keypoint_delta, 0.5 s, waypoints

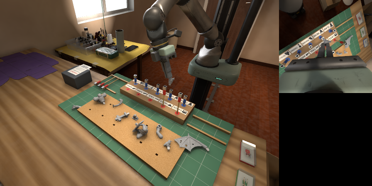R 123 319 540, 32 92 -21, 41 -34 -85, 5. Base. Camera 491, 0 61 79, 100 0 0

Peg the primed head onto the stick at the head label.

R499527503519494503518489494 B500500500
